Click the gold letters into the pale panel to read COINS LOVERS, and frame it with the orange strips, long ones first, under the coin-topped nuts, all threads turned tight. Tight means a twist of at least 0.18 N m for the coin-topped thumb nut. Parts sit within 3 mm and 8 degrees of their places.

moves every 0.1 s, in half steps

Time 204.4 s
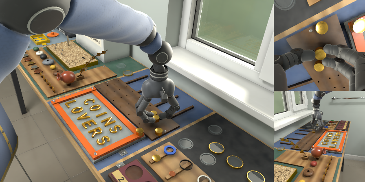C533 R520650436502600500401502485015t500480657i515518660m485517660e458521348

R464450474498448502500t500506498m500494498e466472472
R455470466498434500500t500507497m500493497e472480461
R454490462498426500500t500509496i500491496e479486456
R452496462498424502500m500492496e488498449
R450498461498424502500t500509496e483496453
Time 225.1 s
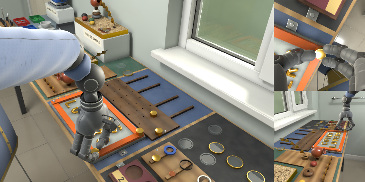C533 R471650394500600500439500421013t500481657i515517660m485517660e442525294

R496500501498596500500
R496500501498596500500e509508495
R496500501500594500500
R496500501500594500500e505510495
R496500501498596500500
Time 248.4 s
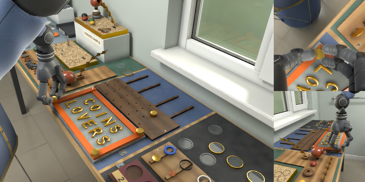C533 R421650462499600500527501596013t500480659i515515659m485516660e458520365

hold
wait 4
R498502502500498500500t500508496i500495497m500492495
R498504502500496500500t500504498i500498499m500496498
R498504502500496500500t500499500i500501500m500501500
R498504502500490500500t500498500i500502500m500502500
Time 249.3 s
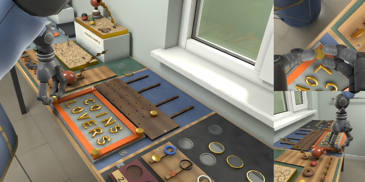C533 R421650462499600500525500597014t500480658i515515659m485516660e458521365

R498504502500458500500t500496500i500503500m500503500
R500502502500424500500t500496500i500505500m500504500e490490500
R500500502500408500500t500496500m500504500
R498500502500404500500e486486500
R500500502500406500500t500500501i500502500m500502500
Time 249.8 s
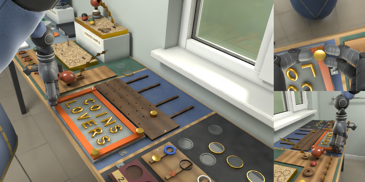C533 R421651462499600499460500592024t500474658i515520659m485521660e455518366

R499498504500406500500i500502501e486486498
R499498504502406500500t500502500
R498500502502406500500e484488497
R498500502500406500500
R498498502500406500500e483486503
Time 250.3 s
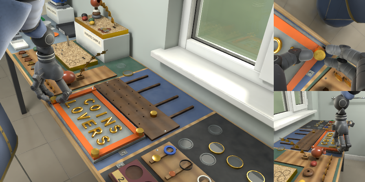C533 R421651462499600499404499527024t500476659i515522660m485522660e451514366

R499498504500406500500
R499500504502404500500e484488499
R497500504502404500500
R496498501500406500500
R498498502500406500500e482486501
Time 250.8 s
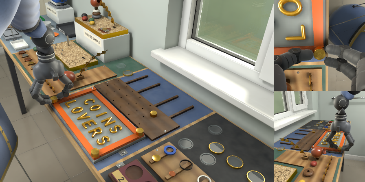C533 R421651462499600499418499442024t500476659i515522660m485522660e447511367

R498498502500406500500
R496498501500406500500
R496500501502406500500e484488499
R498500502502406500500
R498498500500404500500e480486501
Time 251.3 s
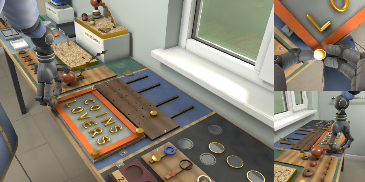C533 R420651462499600500493500400024t500476659i515522660m485522660e441507367

R498498502500406500500
R498498502500406500500e482488501
R498498502500406500500
R498498500500406500500e482488501
R498498500502406500500
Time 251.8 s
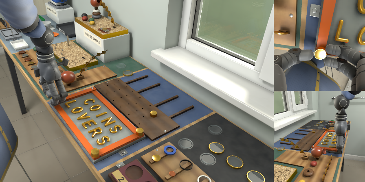C533 R420651462499600499573500432024t500476659i515522660m485522660e436504368

R498498500502404500500e482488499
R498500500500406500500
R498500502500406500500e479488505
R500498502500406500500
R500496502500420500500
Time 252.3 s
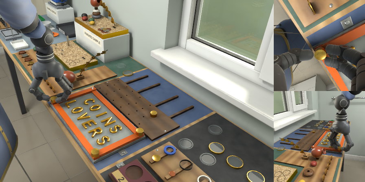C533 R420651462500600500599500514024t500476659i515522660m485522660e430500369

R498498500500456500500
hold
hold
hold
R497500504500502500500t500505500i500495500m500496500
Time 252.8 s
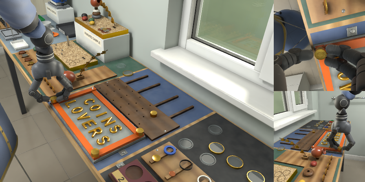C533 R420651462500600500594501533024t500476659i515522660m485522660e429500368

R498500502500504500500
R500498502500506500500t500505500i500495500m500496500
R500498502500512500500t500499500i500500499m500501500e498500500
R498498502500542500500t500503498i500497498m500498499
R497498504498576500500t500507495i500494497m500494497
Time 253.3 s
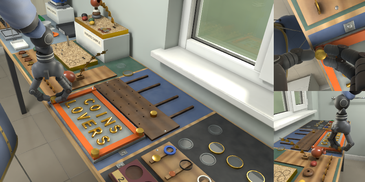C533 R420651462499600500598501517017t500479659i515518660m485519660e430500368

R500500502498592500500t500510494i500492496m500492496e522512500
R500500502500596500500
R498500502500596500500t500509496i500492497m500492497e521512495
R498500502498596500500
R498500502498596500500
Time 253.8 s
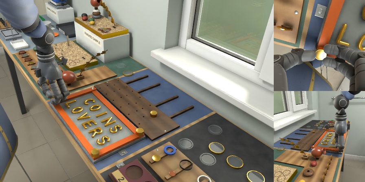C533 R420651463499600500576500435014t500481657i515518660m485518660e436503368

R498500500500596500500i500491496e523516496
R498502500500596500500
R498502500498596498500e518512501
R498502500498596500500
R496502499498596500500e520514499
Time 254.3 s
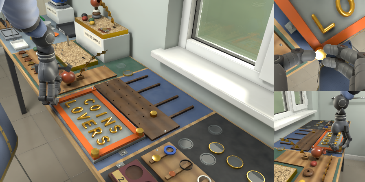C533 R421651463499600500486499401014t500481657i515517660m485518660e441507367

R496500499500594500500
R496500501500594498500e518514499
R496502501498596500500
R496502501498596500500e520514501
R496500501500594500500
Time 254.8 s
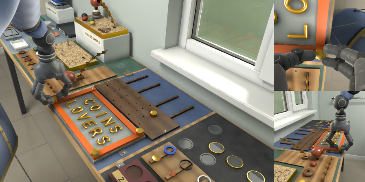C533 R421651462499600500414499449014t500481657i515517660m485517660e447511366

R496500501500596498500e518514499
R496502501498596500500
R496502501498594500500e516514503
R495500503500594500500
R495500503500596500500e518516499
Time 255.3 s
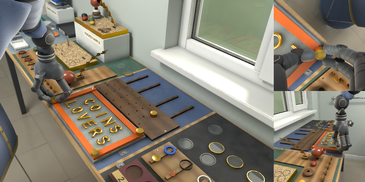C533 R421651462499600500406499535014t500480657i515516660m485517659e451515366

R497500504498596500500
R497500504498596500500e515514505
R497500504498594500500
R497500504500596500500e518516501
R497500504500596498500
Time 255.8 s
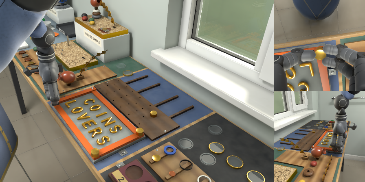C533 R421651462499600500469500595014t500481657i515517660m485517660e456518366

R497502504498596498500e516516503
R497500504498596500500t500509497i500492495m500493496
R497500504500580500500e514514500
R498502502500544500500
hold
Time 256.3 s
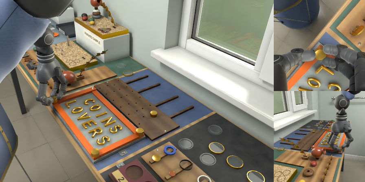C533 R421651462500600500533500594014t500481657i515517660m485517659e459521366

hold
R498498502500500500500
hold
hold
hold
Rt500508497
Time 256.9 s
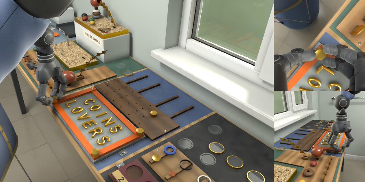C533 R421651462499600500533500594014t500481657i515517660m485517660e459521366

R500500502500496500500t500504499i500496498m500496498
R499502504500494500500t500499500i500501500m500501500
R499502504500494500500t500498500i500502500m500502500
R500500502500490500500t500497500i500503500m500503500
R500500502500458500500i500504500m500504500
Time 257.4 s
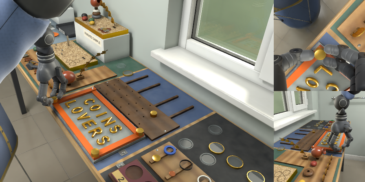C533 R421651462499600500524500597019t500478658i515519660m485520660e459521366

R500500502500424500500t500498500m500503500e488490500
R500498502500406500500
R498498502500404500500e484486499
R498498502500404500500
R497498504500404500500i500501500e486486500
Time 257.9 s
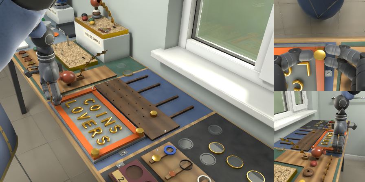C533 R421651462499600499449500586023t500476658i515522660m485522660e455518366

R499498504500404500500
R500500502500406500500t500500501e486486500
R498500502500404500500
R498498502502404500500e484486497
R500498502502404500500
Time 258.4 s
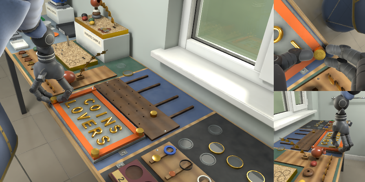C533 R421651462499600500400499504024t500476659i515522660m485522660e451514366

R497498504500406500500e484488499
R497498504500406500500
R497498504500404500500e482486501
R498498502500404500500
R498498502500404500500e484486501
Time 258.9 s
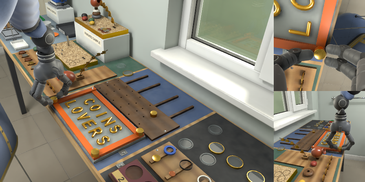C533 R421651462499600499435499424024t500476659i515522660m485522660e446510367

R498498502500404500500
R498500502500404500500e482486501
R496500501502404500500
R496498501502404500500e482486499
R498498502500404500500
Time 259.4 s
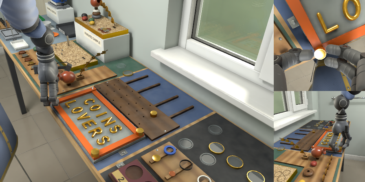C533 R420651462499600500510500401024t500476659i515522660m485522660e441507367

R498498502500406500500e481488503
R498500500500404500500
R498498500500404500500e480488499
R498498500500404500500
R498498502500406500500e482488501
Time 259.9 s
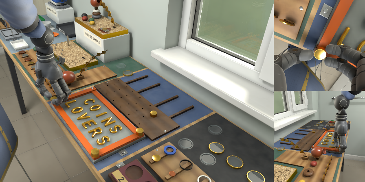C533 R420651462500600499589500454024t500476659i515522660m485522660e435503368

R498498500500404500500
R498498502500404502500e482488501
R498500502500404502500
R500498502500420500500e484490501
R500498500500456500500
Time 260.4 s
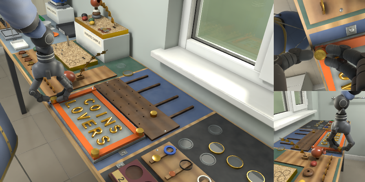C533 R421651462499600499595501532024t500476659i515522660m485522660e430500369

hold
hold
hold
R497498504500502500500t500505500i500495500m500495500
R498498502500504500500
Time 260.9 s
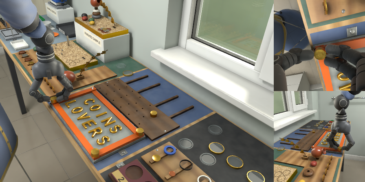C533 R420651462499600499594501533019t500478659i515520660m485520660e429500369

R498500502500504500500t500505500i500495500
R500500502500512500500t500498500i500498500m500499500
R500500502500544500500t500502498i500497499m500498499e509504497
R497500504500576498500t500507495i500494496m500494497
R497498504500592498500t500511494i500493496m500492496
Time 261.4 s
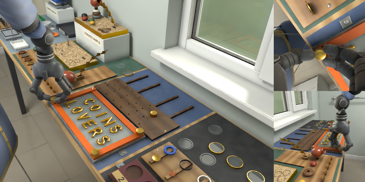C533 R420651462500600500600500493015t500480657i515517660m485518660e431501368

R498498502500596500500e523514496
R498498502498596500500t500510496i500492496m500491496
R498498502498596500500e520512499
R498500502500596500500
R498500502500596500500e523514498
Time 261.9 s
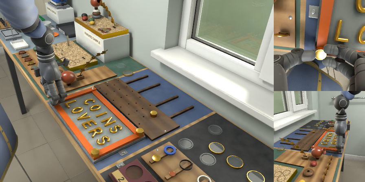C533 R421651463499600500556500417014t500481657i515517660m485518660e437504368

R498500502498596500500
R498500502498594500500e520514499
R498500500500594500500
R498500500500596500500e519514495
R496500501498596500500
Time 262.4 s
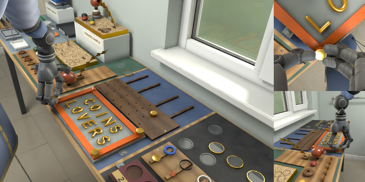C533 R421651463499600500471500404014t500481657i515517660m485518660e443508367

R496500501498596500500
R496500501498596500500e520516499
R496500501498596500500
R496500501498594498500t500508497m500491495e518512499
R496500501500594498500
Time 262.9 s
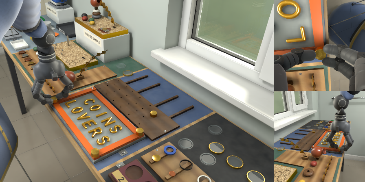C533 R421651462499600500407499463014t500481658i515517660m485517660e448512366

R496500501500596500500e518514499
R496500501500596500500
R495500503498596500500
R495500503498596500500e518516501
R495500503500596500500
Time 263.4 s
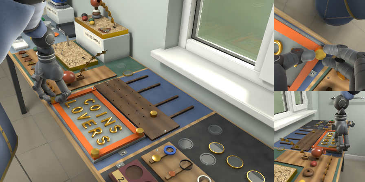C533 R421651462499600500414500550014t500480658i515517660m485517660e453516366

R495500503500596500500e516514499
R495500503498594500500
R495500503498594500500
R495500503500596500500e518516499
R497500504500596500500
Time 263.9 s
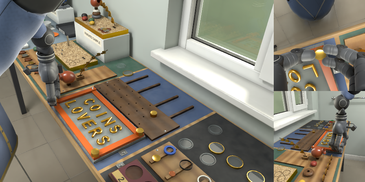C533 R421651462499600500485500599014t500480658i515516660m485517660e457519366

R497500504498596500500e516516501
R497500504498580500500
R497500504500544500500
hold
hold
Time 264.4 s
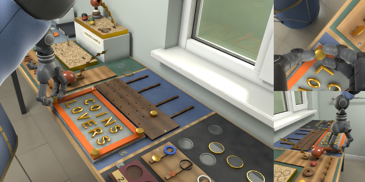C533 R421651462499600500532500595014t500480658i515516660m485517660e460522366

R497500504500496500500t500508497i500493496
R497500504500494500500t500503499i500497498m500497498
R497500504500494500500t500499500i500501500m500501500
R497500504500488500500t500498500i500502500m500502500
R500500502500456500500t500497500i500503500m500504500e490490500
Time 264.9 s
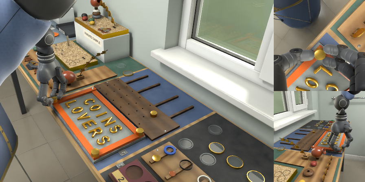C533 R421651462499600500523500597018t500478658i515518660m485518660e460522366

R500498502500422500500t500497500i500503500
R498498502500406500500i500503500
R498498502500404500500e486488500
R500498502500404500500t500501500i500502500m500502500
R500498502500404500500e484486497
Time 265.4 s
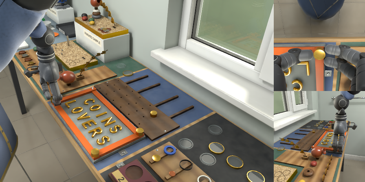C533 R421651462499600499440500580023t500476658i515522660m485522660e456518366

R500500502502404500500
R498498502502406500500e484486499
R497498504500404500500
R497498504500404500500e481486503
R499500504500404500500
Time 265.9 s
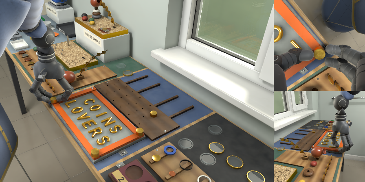C533 R421651462499600499400499503024t500476658i515522660m485523660e451514367

R498498502502404500500t500500501e484488497
R498498502502406500500
R498498502500406500500e484486501
R498500502500404498500
R497498504500404500500e482486501
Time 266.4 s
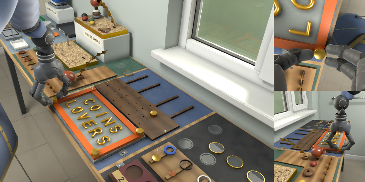C533 R421651462499600500435499424024t500476659i515522660m485523660e446510367

R497498504500404500500
R498498502502404500500e482486499
R496500499502406500500
R498498500500406500500
R498498502500404500500e479488503
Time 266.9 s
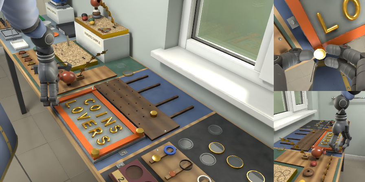C533 R421651462499600500519500402024t500476659i515522660m485523660e441507367

R498498502500404500500
R496498501500404500500e480488501
R498498502500404500500
R498498500500406500500e482488501
R498500500502406500500
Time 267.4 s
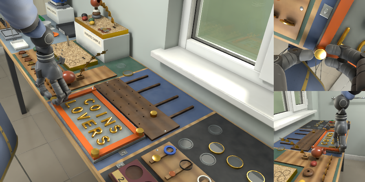C533 R420651462499600499584500446024t500476659i515522660m485523660e435503368

R498500500502404500500e482488501
R500498502500404500500
R498498502500404500500e479488505
R498498500500420500500
R500498500500456500500
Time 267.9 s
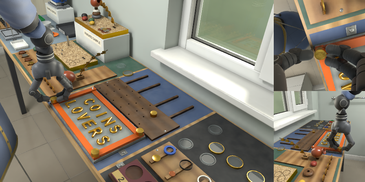C533 R420651462500600500596501529024t500476659i515522660m485523660e430500369

hold
hold
hold
R498498502500502500500t500505500i500495500m500495500
R498498502500504500500
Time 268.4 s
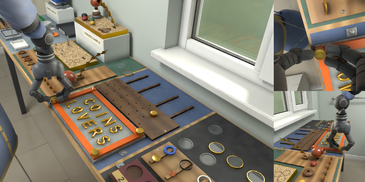C533 R420651462499600500594501533019t500478659i515520660m485521660e430500369

R498498502500506500500t500501500i500495500m500495500
R498500502500512500500t500498499i500495500m500495500
R498500502498542500500t500502498i500498499m500498499
R498500502498576500500t500509495i500495497m500495497e514508500
R498500502500594500500t500514493i500491494m500490494
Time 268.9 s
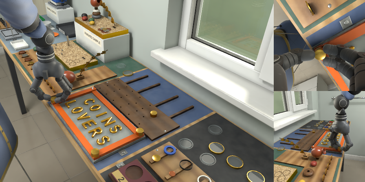C533 R420651462499600500600501494015t500480657i515517660m485518660e432501368

R498498502500598500500t500514493i500490494m500488494e521512495
R498498500498596500500i500488494m500486493
R498498500498596500500t500513493
R498500500498596500500e521514495
R496500499500596498500
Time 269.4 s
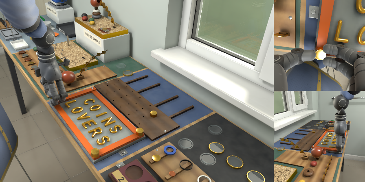C533 R421651463499600500557500418014t500481658i515516660m485519661e438505368

R496500499498596498500e518512499
R496500499498596500500
R496500499500596500500e521514497
R494500499500596500500
R494500501498598500500e520514499
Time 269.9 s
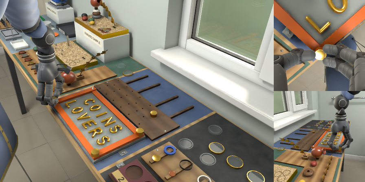C533 R421651463499600500471500404014t500481658i515516660m485518661e443508367

R494500501498596500500
R494500501498596500500e518514499
R494500501500596500500
R493500503500596500500e520514501
R495500503498596500500t500513494m500486492
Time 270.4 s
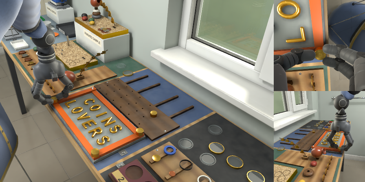C533 R421651462499600500407499463014t500480658i515516660m485518661e448512366

R495500503498596500500
R495500503498596500500e518516499
R495500503500596500500
R495500503500596500500e518516499
R495500503500596500500
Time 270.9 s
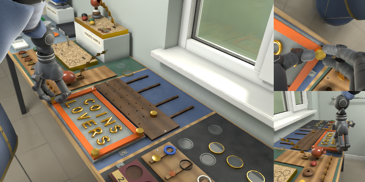C533 R421651462500600500413500549014t500480658i515516660m485518661e452515366

R497500504498596500500e518516503
R497500504498594500500
R497500504500582500500e516514501
R497500504500568500500
R497500504500558500500
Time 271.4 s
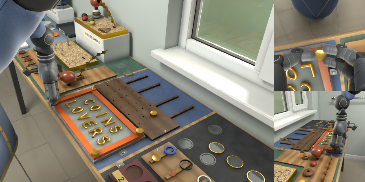C533 R421651462500600500465500594014t500480658i515516660m485518661e456519366

R499500504500554500500e511512498
R499500504500552500500
R499500504500552500500
R499500504500552500500e511508498
R500500502500552500500t500513495i500488493m500486491
